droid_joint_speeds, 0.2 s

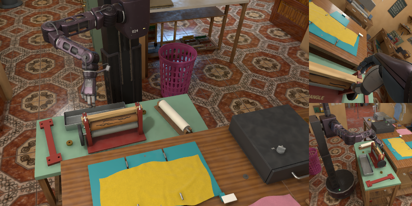R joints 68 92 -77 115 51 -66 71, 421 -449 253, 1 0 -100, 79 -61 1, 35, tips 13 15 104, 20 63 105, 5 63 105, -9 34 56, -18 33 50. Torso joints 740. Base. Camera 1332 -777 1080, -60 45 -66, 58 81 2

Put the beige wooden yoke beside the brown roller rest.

[0.00, -0.28, 0.09, 0.02, 0.13, 0.11, -0.52, 0.56, 0.000, 0.000, 0.000, 0.000, 0.000, 0.000, 0.000, 0.000, 0.000, 0.000, 0.000, 0.000, 0.000, 0.000, 0.000, 0.000, 0.000, 0.000, 0.00]
